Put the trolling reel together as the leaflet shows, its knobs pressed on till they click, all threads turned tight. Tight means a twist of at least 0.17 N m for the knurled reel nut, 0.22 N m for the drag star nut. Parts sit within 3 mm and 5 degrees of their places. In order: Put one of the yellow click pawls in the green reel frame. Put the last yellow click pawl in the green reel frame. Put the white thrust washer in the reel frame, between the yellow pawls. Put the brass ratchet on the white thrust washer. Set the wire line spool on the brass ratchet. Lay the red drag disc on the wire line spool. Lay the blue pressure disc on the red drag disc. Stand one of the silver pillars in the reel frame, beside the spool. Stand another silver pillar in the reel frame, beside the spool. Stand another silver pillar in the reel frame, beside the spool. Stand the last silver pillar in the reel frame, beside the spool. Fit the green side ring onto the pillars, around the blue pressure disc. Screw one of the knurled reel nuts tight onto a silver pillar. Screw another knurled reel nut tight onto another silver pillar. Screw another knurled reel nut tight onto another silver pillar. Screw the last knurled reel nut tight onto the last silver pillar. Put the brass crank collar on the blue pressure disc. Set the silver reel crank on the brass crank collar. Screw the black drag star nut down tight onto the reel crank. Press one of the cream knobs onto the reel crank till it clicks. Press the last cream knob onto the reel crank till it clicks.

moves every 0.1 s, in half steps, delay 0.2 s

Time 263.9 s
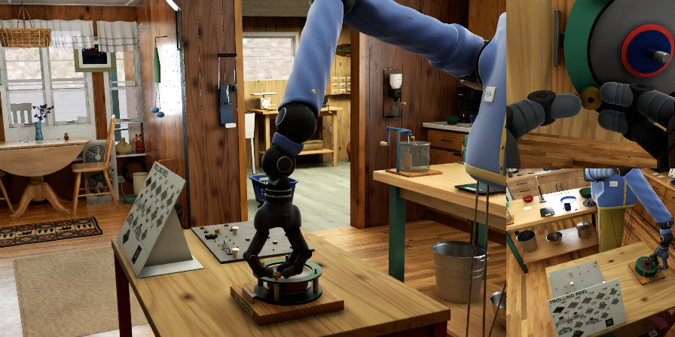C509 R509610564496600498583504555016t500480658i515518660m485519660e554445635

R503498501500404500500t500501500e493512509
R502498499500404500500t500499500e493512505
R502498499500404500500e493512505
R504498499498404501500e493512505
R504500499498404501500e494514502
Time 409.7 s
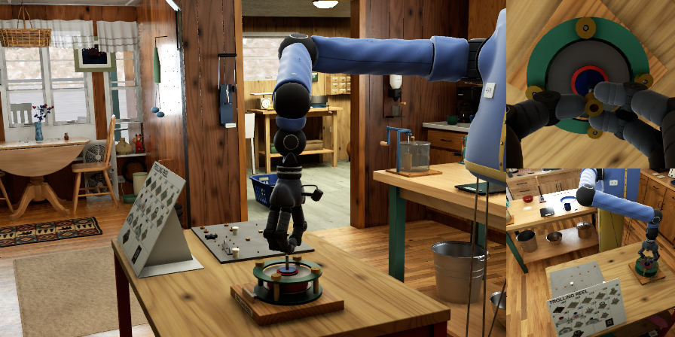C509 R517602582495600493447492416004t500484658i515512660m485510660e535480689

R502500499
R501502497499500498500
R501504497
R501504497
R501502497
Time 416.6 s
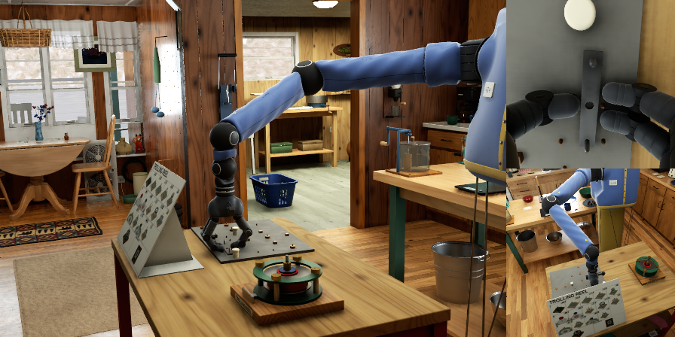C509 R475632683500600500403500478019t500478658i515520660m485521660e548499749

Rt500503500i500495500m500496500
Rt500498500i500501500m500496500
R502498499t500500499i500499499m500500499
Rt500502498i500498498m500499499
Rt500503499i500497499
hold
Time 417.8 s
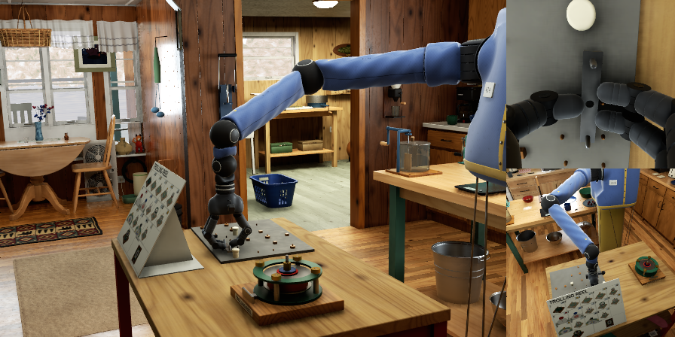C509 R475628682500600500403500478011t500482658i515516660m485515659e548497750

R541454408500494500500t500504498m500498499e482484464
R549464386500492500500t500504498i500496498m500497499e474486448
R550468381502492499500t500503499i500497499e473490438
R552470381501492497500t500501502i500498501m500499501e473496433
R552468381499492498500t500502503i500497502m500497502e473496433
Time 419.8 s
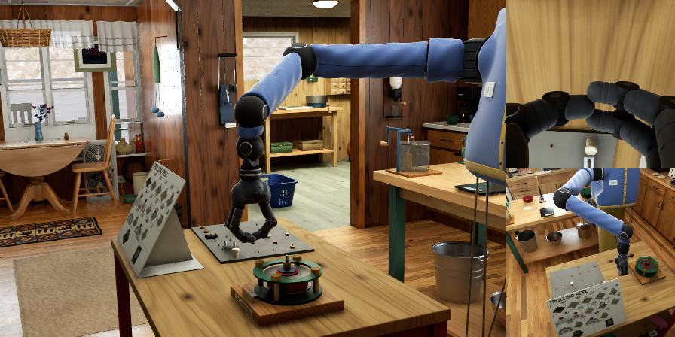C509 R495611634500600500406500467000t500492658i515506660m485506660e539485725

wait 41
R491500527495500498500
R477506558490498495500t500498500i500503500m500502500
R464510592483496494500t500491501i500509500m500509500e528518592
R456514610478496493500t500487501i500514500m500514500e536520602
R450514619478498493500t500488500i500513500m500513500e537520595
R455518615481498494500
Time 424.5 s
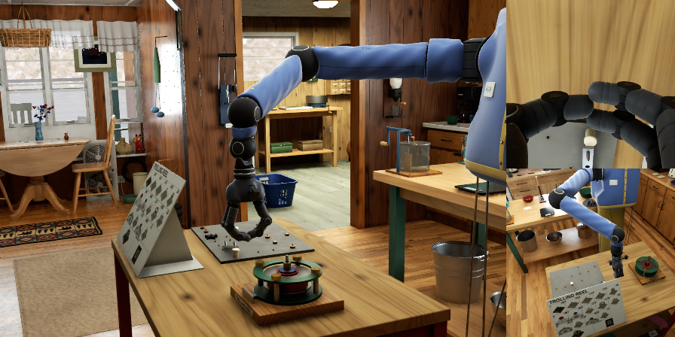C509 R489613648504600492406501466001t500487658i515510660m485511660e545487742

R460516598486498497500t500497500
R471522583490498497500
R478520566e512514521
R483518553
R493508528
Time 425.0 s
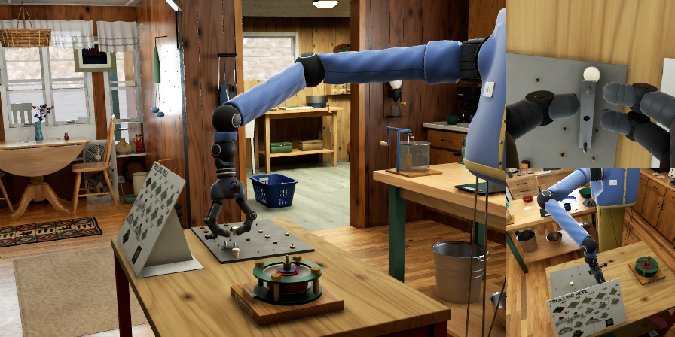C509 R479619674509597478407500464021t500478659i515521660m485521660e552492756

R499500509
hold
hold
R504514494
R505532492
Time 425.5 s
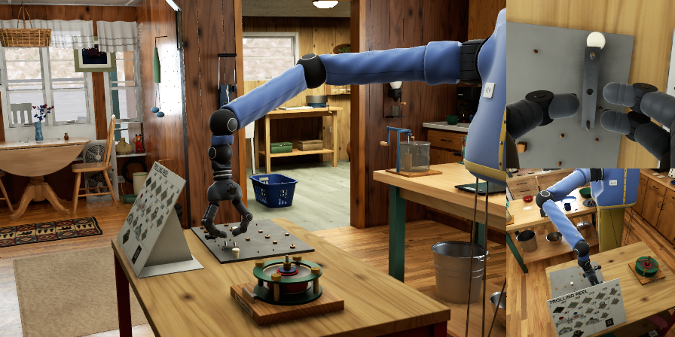C509 R477621680509597478407500464021t500478659i515521660m485521660e552493758

R507540491
R505530492
R504514494
hold
hold
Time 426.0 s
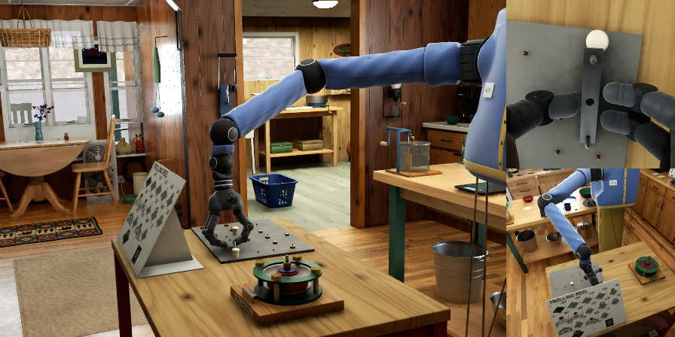C509 R478629678509597478407500464021t500478659i515521660m485521660e551498756

Rt500506500i500496500m500496500
R501498497t500507500i500495500
Ri500495500m500495500
Rt500499500i500495500m500495500
Rt500500499i500499499m500499500
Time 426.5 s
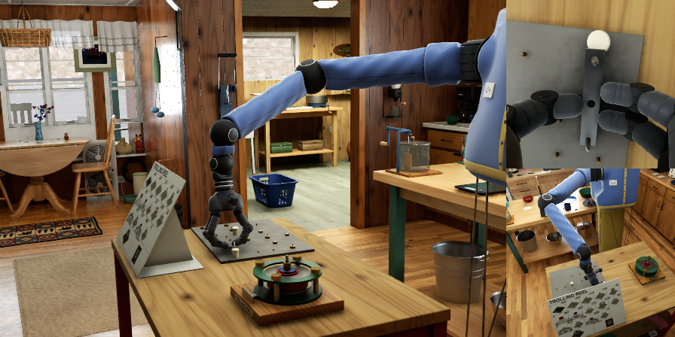C509 R478629678509597478407500464013t500483659i515518660m485518660e551498756

R504498499t500502498i500498499m500499499
hold
Rt500504498i500498499m500499499
Rt500503499m500498499
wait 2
R502490499
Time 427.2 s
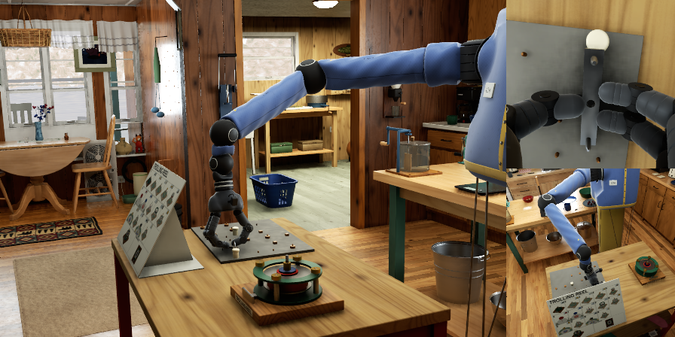C509 R478629678508597478407500464012t500483658i515517660m485517659e551498756

R503480501
R502474499505500502500
R503472497512500504500t500503499i500497499
R502470495515500507500m500497499
R502468495517500506500t500504498i500496499
R505468496517500506500i500496498
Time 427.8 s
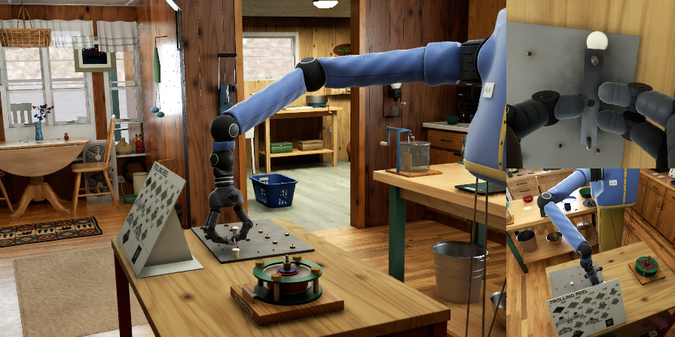C509 R478624678506598483407500464011t500483658i515517660m485517659e551493755

R504468494517500506500t500505497i500495498m500496498
R503472497515500507500t500506497m500495498
R503478497514500503500i500494497
R503486497t500507496
R501492497503500501500
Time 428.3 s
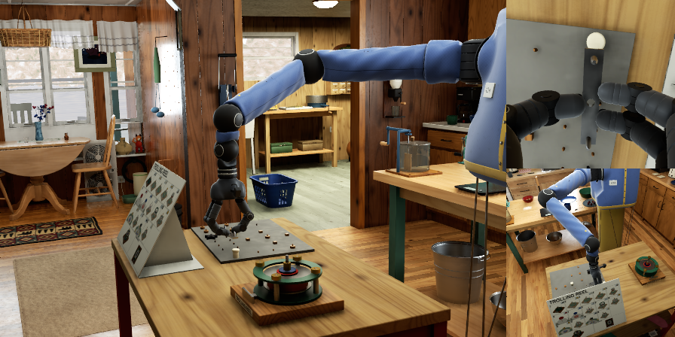C509 R478617678500600497407499464011t500483659i515516660m485516660e549487751

Rt500508495i500493497m500494497
hold
hold
hold
R512486474
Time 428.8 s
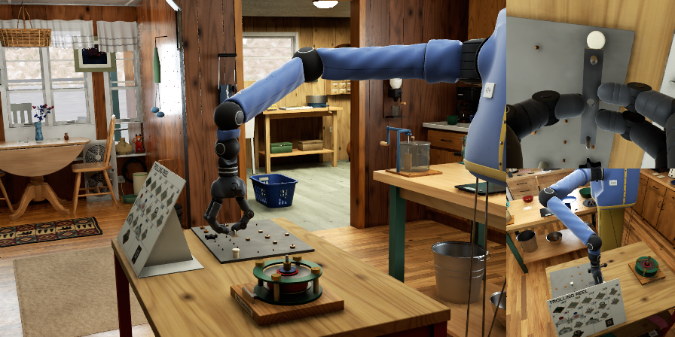C509 R478616678500600500407500464010t500483659i515516660m485516660e548487750

R522474449502498499500
R532464426502496499500
R538460413500496500500
R540456406500496500500
R540456406502494499500e480464439
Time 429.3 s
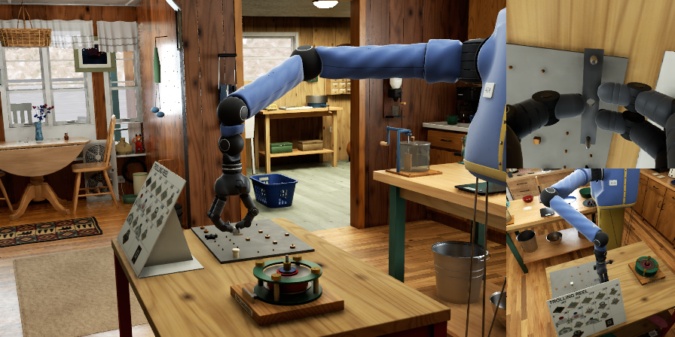C509 R483610664500600500408500462010t500483659i515516660m485516660e546485745

R539458404501494497500e479452433
R539462404499496498500e482464434
R541466404e483480436
R543474403499498498500
R542476401
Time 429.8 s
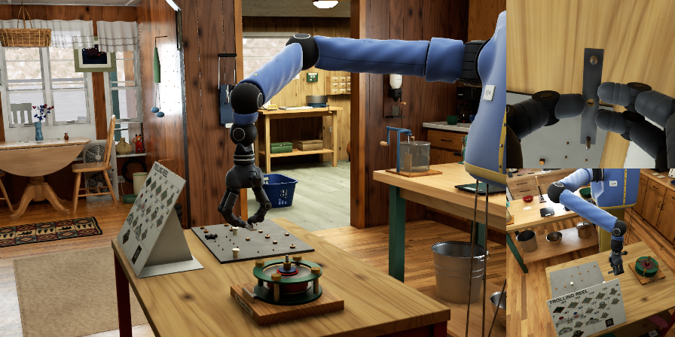C509 R493601639500600500409500459010t500483659i515516660m485516660e541476729

R542482401500498500500e483500425
R542488401500498500500e485500425
R542490399e486506422
R543496399e488504417
R543498399e493480407
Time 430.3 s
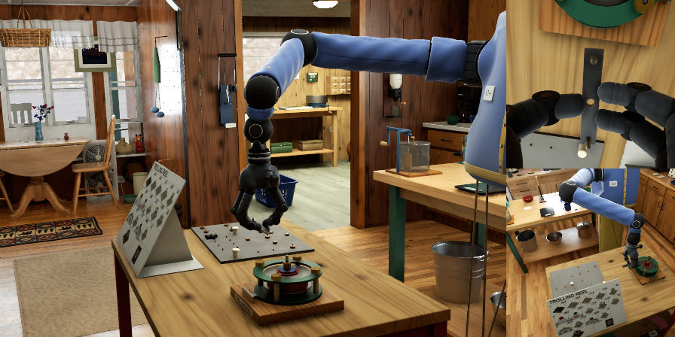C509 R504597613501600500410501457010t500483659i515516660m485516660e537475710

R542498401e497478405
R542496401e498496413
R539500411e498514426
R532504424e499518434
R521516452e499524451
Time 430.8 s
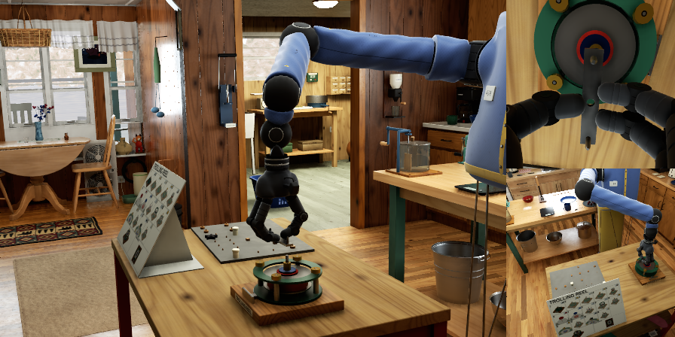C509 R514598587501600500410501457010t500483659i515516660m485516660e536472686

R512524476e498524473
R508520493
hold
hold
hold
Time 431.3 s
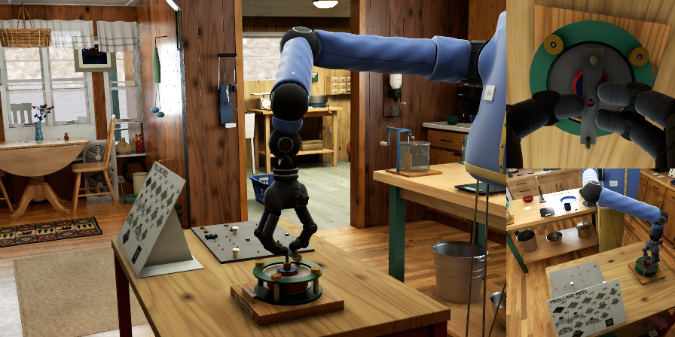C509 R517602581501600500410501457010t500483659i515516660m485516660e536476680

R501496497
hold
R501498497
R502500499
R502502499
R502502499
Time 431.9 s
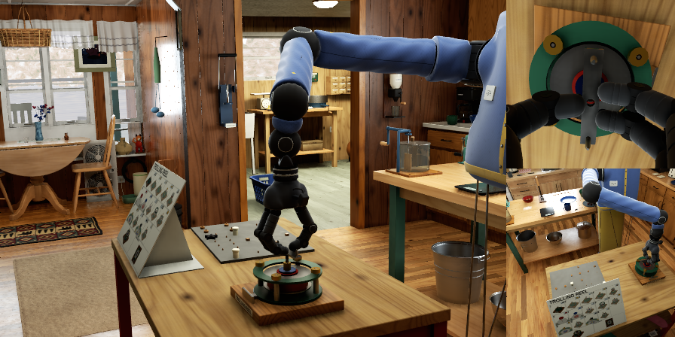C509 R516602580501600500410500457010t500483659i515516660m485516660e536476680

R502502499
hold
R501502497
R503502497
R504504499
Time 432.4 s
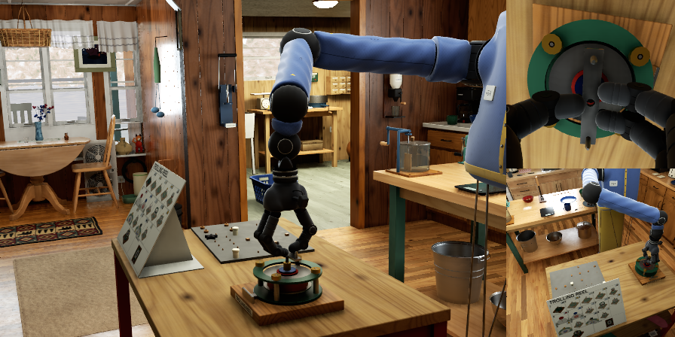C509 R516603581501600500410500457010t500483659i515516660m485516660e536477680

R502504499
R502504499
hold
hold
hold
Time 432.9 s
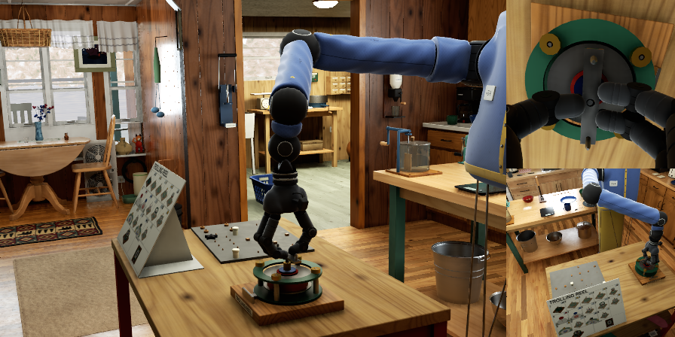C509 R516605581501600500410500457010t500483659i515516660m485516660e535478680

hold
hold
R504498499
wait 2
R502498499
hold
R502500499
R504508499
R504518499
R502514499
R502504499
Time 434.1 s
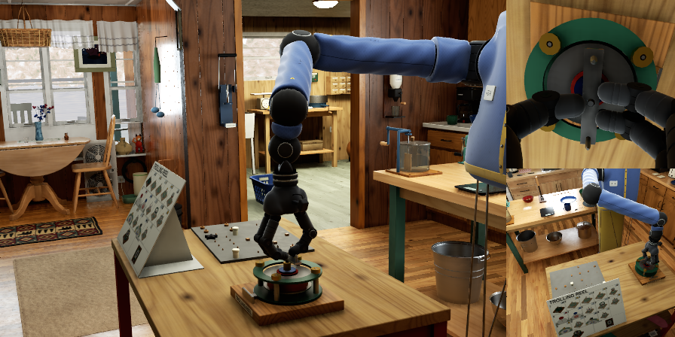C509 R516606581501600500410500457010t500483659i515516660m485516660e535479680

hold
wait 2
Rt500505498i500496498m500497499
Rt500500501i500499500m500499500
Rt500498500i500502500m500502500
Rt500497500i500503500m500503500
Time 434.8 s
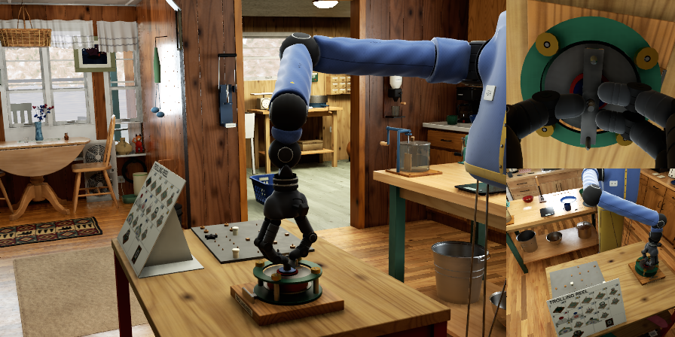C509 R516608581501600500410500457011t500483659i515516660m485516660e535480680

Rt500495500i500505500m500505500
Rt500496500m500503500
R503498497
Rt500499499
R503482497
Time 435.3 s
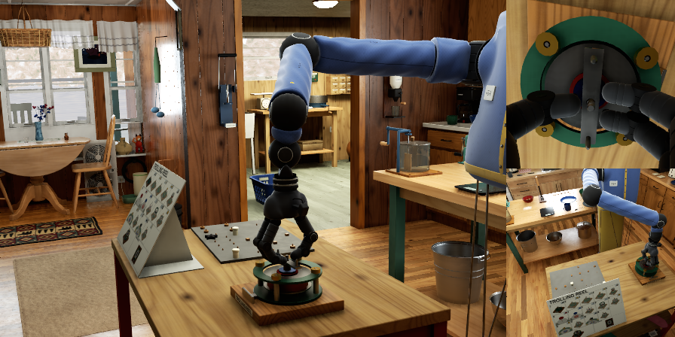C509 R516608581501600500410500457020t500478659i515521660m485520660e535480680

R502452499e503468503
R502432499
R504432499
R504452499
R501478497
